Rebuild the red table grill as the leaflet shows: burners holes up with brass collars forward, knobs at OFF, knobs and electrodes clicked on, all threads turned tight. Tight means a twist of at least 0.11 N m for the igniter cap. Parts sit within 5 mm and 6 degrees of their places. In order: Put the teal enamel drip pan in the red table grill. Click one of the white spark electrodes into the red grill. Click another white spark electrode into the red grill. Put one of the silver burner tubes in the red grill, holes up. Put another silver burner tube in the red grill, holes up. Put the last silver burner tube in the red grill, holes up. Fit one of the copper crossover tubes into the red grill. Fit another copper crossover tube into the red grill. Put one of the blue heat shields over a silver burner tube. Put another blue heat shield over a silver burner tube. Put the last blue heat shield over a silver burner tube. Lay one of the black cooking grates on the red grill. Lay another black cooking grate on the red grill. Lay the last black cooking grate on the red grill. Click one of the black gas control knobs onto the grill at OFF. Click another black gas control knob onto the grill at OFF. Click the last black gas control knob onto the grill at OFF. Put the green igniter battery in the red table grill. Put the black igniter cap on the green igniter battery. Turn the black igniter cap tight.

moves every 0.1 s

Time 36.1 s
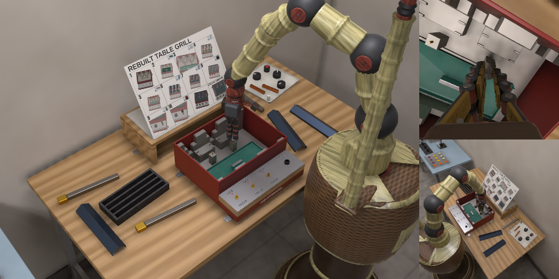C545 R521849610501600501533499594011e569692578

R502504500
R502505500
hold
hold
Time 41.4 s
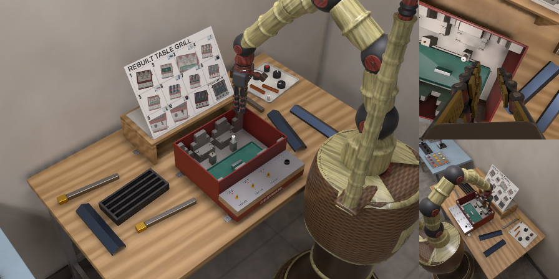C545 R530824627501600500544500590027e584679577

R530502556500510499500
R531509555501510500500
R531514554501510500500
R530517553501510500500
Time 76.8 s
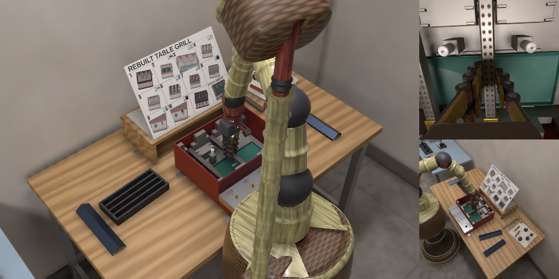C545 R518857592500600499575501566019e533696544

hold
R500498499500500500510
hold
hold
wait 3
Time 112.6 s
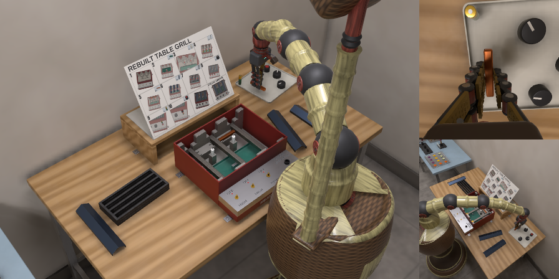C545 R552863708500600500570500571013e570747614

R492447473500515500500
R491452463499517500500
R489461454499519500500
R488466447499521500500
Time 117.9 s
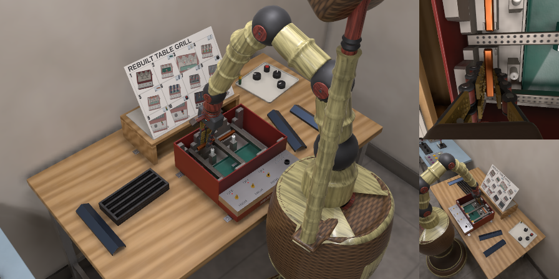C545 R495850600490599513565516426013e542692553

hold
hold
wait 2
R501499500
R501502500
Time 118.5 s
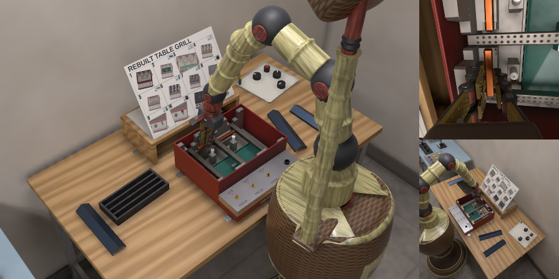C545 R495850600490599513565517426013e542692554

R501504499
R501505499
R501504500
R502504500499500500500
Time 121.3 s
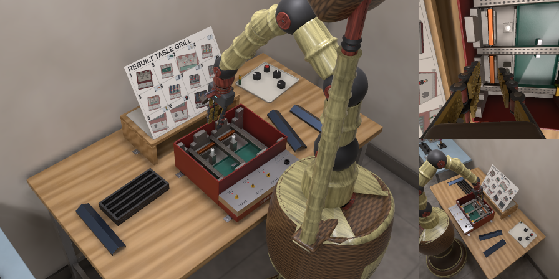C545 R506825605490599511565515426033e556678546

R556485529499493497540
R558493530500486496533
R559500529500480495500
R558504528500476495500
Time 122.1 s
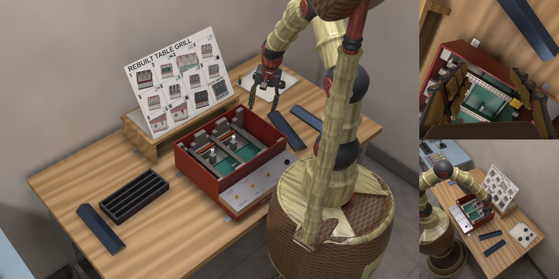C545 R552829629494600504597507479070e574679559

R550524524500471495500
R549528523499471496500
R545534521499473496500
R541538519500475496500
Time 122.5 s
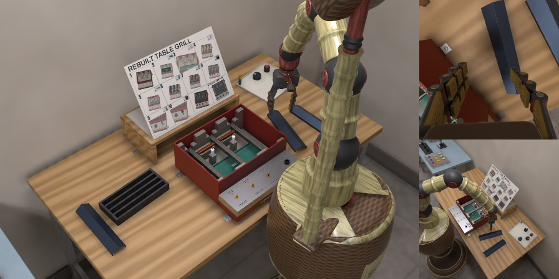C545 R571842639497600500598503519070e581688573

R530540513500479497500
R520537508500484498500
R510527503501490498500
R504517500501494499500
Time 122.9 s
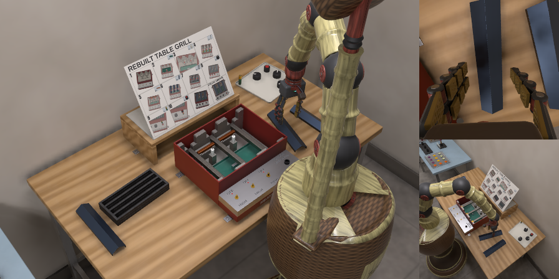C545 R578856643499600499592501539070e584699584

R501507499
hold
hold
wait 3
R499498498
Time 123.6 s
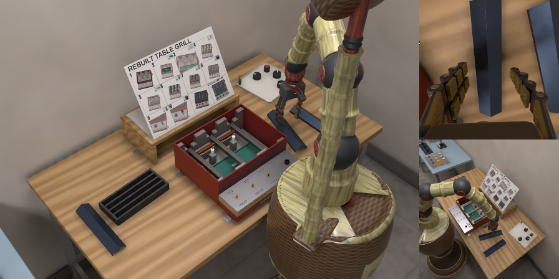C545 R578858643500600499592501540070e584701585

hold
hold
R500498498
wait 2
R501503497
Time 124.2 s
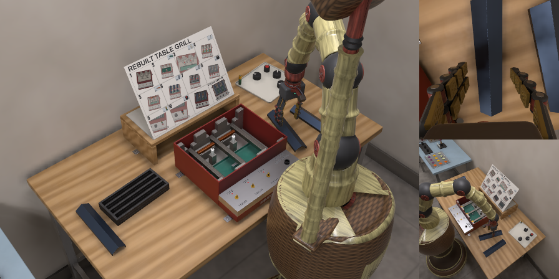C545 R578858642500600499592501540070e584701585

R502509496
R502518496
R501523497
R500524497
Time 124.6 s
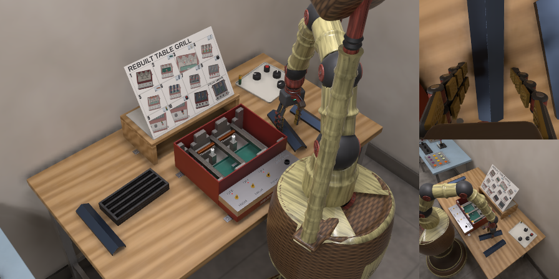C545 R579866641500600499592501540070e584705588

R500518499
R500512498
R500506499
hold
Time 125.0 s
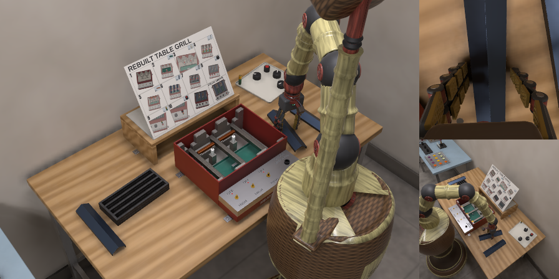C545 R579872641500600499592501540070e583710591

R500499499
R500498499500500499475
hold
hold
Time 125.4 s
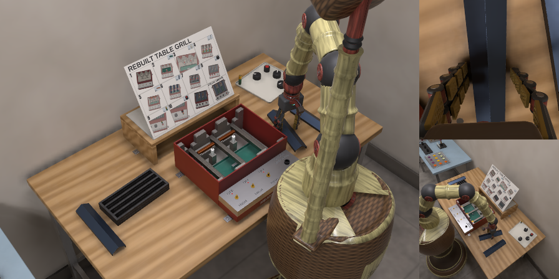C545 R579872641500600499592500540070e583710591

hold
hold
hold
hold
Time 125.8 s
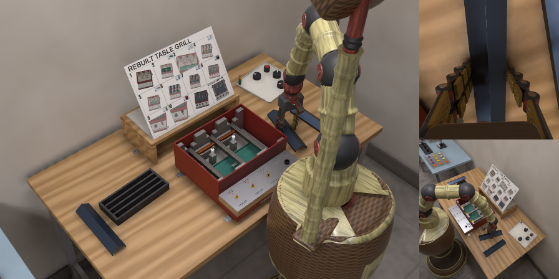C545 R579872641500600499592500540056e583710591

hold
hold
hold
hold
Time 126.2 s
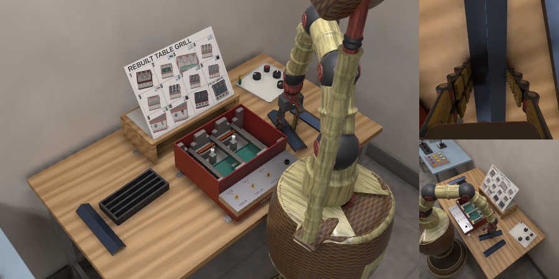C545 R579872641500600499592500540055e583710591

hold
R500490499
R500480498
R498463498501498501500
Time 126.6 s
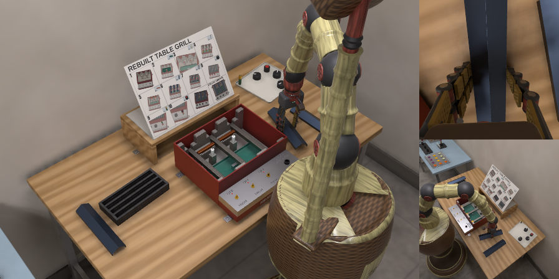C545 R579867641500600499592500540055e583708589

R495449494500495500500
R489441491500494500500
R483441486499493500500
R475446480499492500500
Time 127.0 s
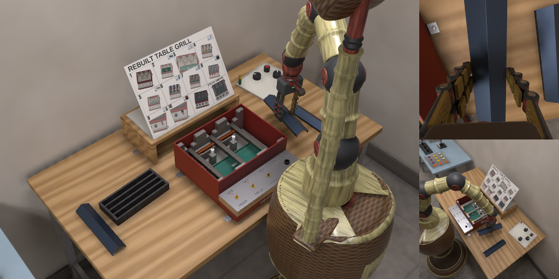C545 R573844637500600500587500548055e582692576

R467453475499492500500
R460463470499492500500
R455472466499491500500
R453483464499492500500
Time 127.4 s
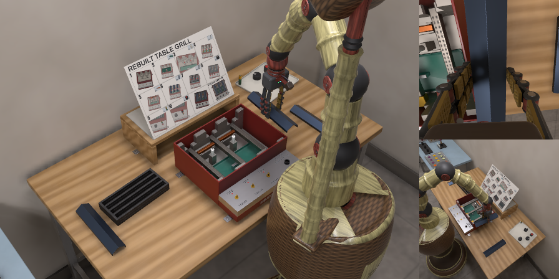C545 R556830624501600500581499559055e576681562

R453491464499493501500
R459499468499494501500
R468504474500495501500
R479507482
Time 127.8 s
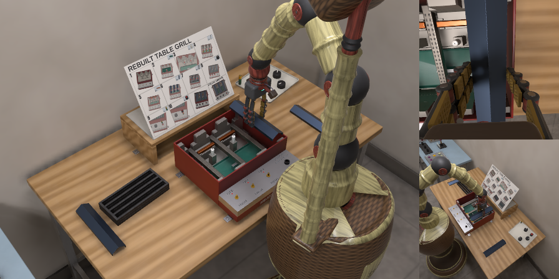C545 R541831612501600500576499565055e569678555

R489506490499498501500
R496503496
hold
hold
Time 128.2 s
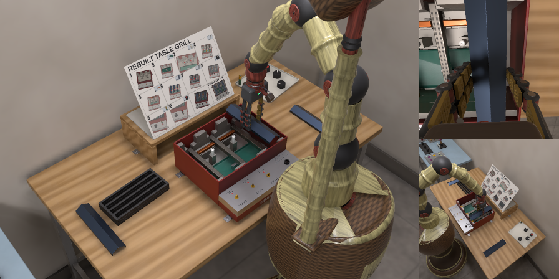C545 R539833611501600499575500566055e567679555

hold
R500503499
R500510499
R500520499
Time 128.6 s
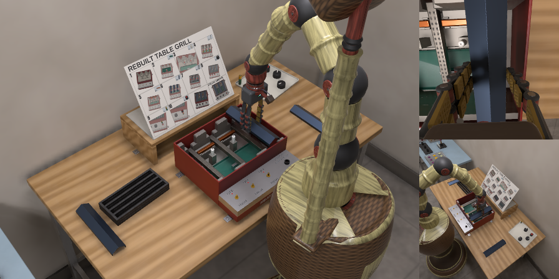C545 R539836611501600499575500566055e566681557

R500526499
R501526499
R501520499
R501512499
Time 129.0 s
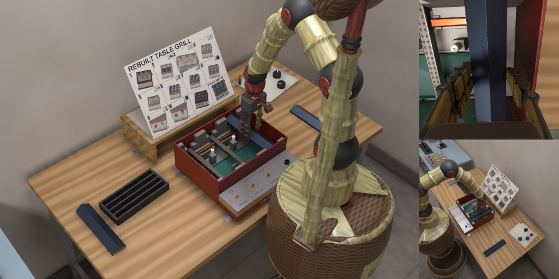C545 R539847611501600499575500566055e563687563

R501506498
R500501499
R500499499
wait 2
R501499499500500500510
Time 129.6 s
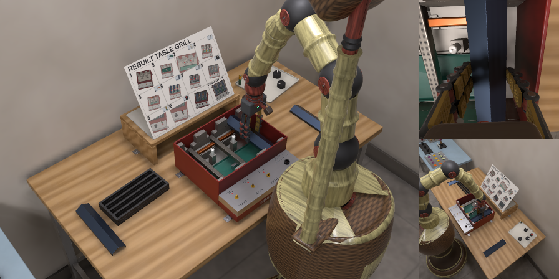C545 R539849611501600499575500566055e562689564

hold
hold
hold
hold
hold
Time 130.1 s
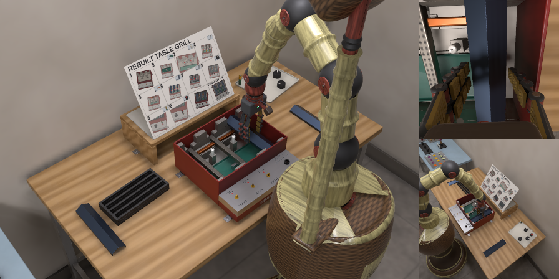C545 R539849611501600499575500566065e562689564

R500493498
R500484498
R501469500500500500505
R504453501
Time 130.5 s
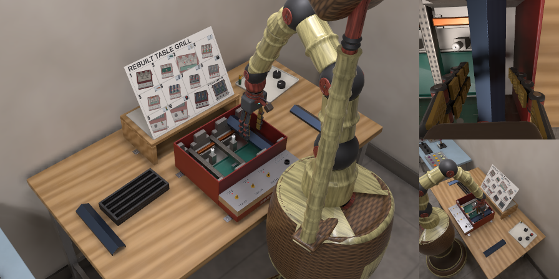C545 R539843611501600499575500566065e564685561

R513445507
R528449515
R542465525
R552485532
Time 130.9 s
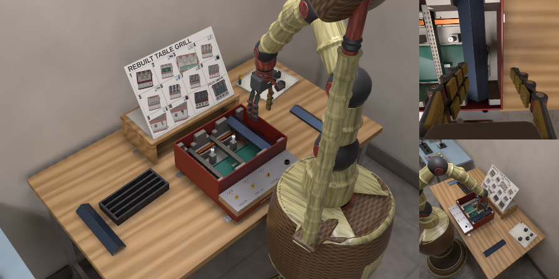C545 R549823617500600500575500566070e574675552

R556504534
R557515535
R556521533501500499500
R555525531
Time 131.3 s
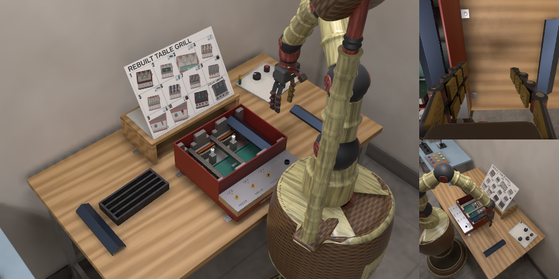C545 R571828632499600498575502566070e582680563

R553529529
R551532529
R550534528
R549536528
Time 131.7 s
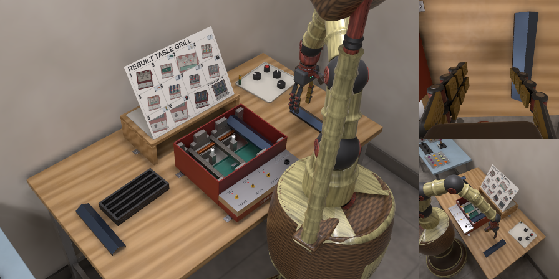C545 R593841645499600498575502566070e592691578

R545535525
R537532521
R527525514
R517517508
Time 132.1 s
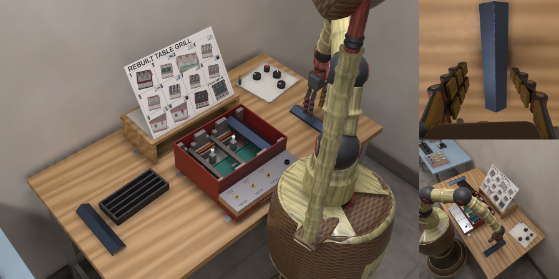C545 R608855654499600498575502566070e600704589

R509509503
R503503500
hold
hold
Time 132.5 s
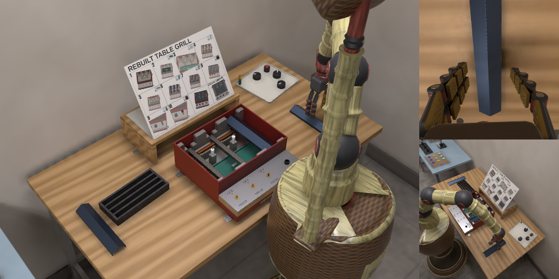C545 R610857655500600499575500566070e602706591

R501504497
R502510496
R502518495
R501522497
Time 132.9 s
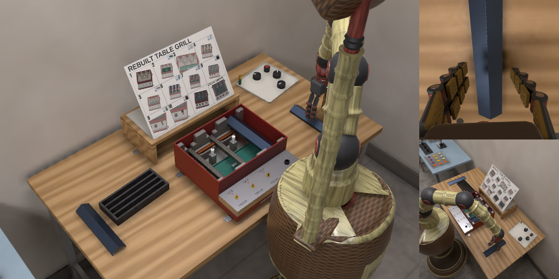C545 R611862654500600499575500566070e602709592

R500523498
R500518499
R500512499
R500506499501501500500
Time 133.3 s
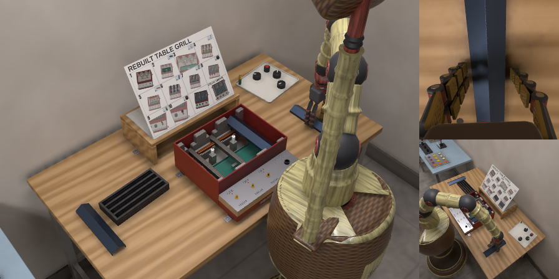C545 R611871654500600499575501566070e603715595

hold
R500499498
hold
R500499499500500500475
R500498499
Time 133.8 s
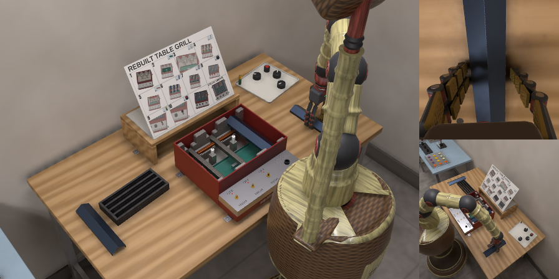C545 R611872654500600499576500565070e603715596

hold
hold
hold
hold
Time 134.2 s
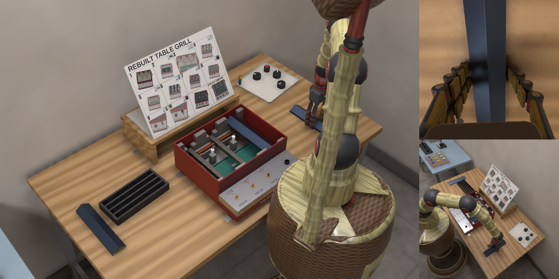C545 R611872654500600499576500565059e603715596

hold
hold
hold
hold
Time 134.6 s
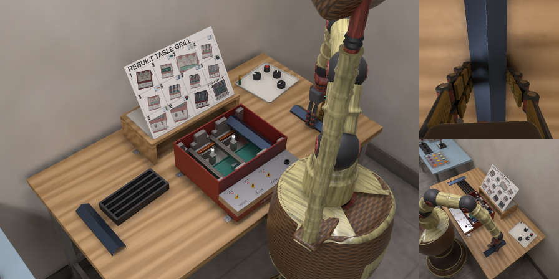C545 R611872654500600499576500565055e603715596

hold
hold
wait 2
R500490499
R499480498
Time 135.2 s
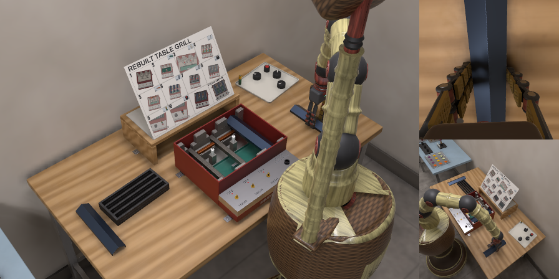C545 R611871654500600499576500565055e603715595

R496462496
R490449491
R480444486
R470449480
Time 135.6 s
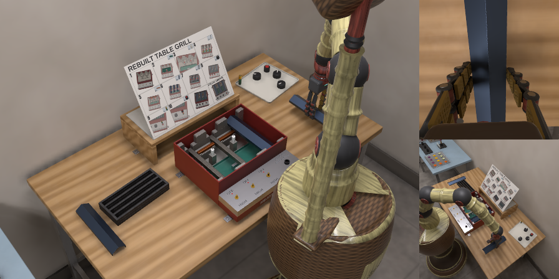C545 R607853651500600500576500565055e599701586

R461457475
R456463471
R453470469499499501500
R451475467
